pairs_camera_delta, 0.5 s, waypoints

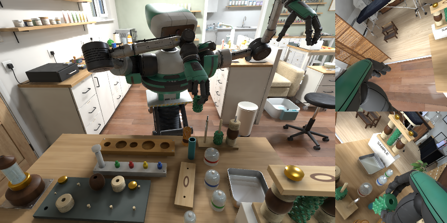R 119 -51 624, 2 86 51, 29 48 -83, 32, tips 15 22 124, 24 69 126, 6 70 125, -10 43 56, -22 42 51. L 498 -282 644, 3 86 51, -45 -45 77, 96, tips 15 12 123, 21 -106 124, 4 -106 125, -13 -107 122, -28 -104 102. Base. Camera 530, -2 -86 -51

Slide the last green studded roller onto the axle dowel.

R: position x=+64 y=-6 z=+32 rotation rx=-0.1 ry=-1.8 rz=-1.7 grip=-15 thumb thumb_x=+1 thumb_y=+26 thumb_z=-8 index index_x=-2 index_y=-12 index_z=-3 middle middle_x=+0 middle_y=-13 middle_z=-5 ring ring_x=-1 ring_y=+0 ring_z=+0 little little_x=+1 little_y=-1 little_z=+0 | L: position x=+0 y=+0 z=+0 | base forward=+0 left=+0 turn_left=+0.0
